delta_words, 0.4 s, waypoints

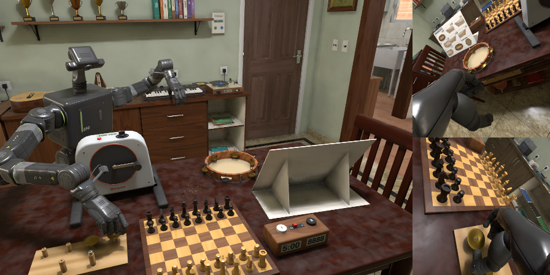R -314 636 739, 0 100 0, 91 0 -42, 32, tips 15 15 109, 16 79 110, 6 44 74, -10 40 66, -22 39 59. L -188 440 1578, 0 100 0, -59 0 81, 52, tips 15 -14 124, 21 -80 126, 4 -80 125, -13 -81 122, -28 -83 109. Base. Camera 1450, -1 38 92, 100 2 0

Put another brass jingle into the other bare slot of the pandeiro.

R right 1 down 14 tipaway 0 close 1t500501499i500500499m500500501r500501500l501500500 L right 0 open 1t500500500i500500500r500500500l500500500 B500500500
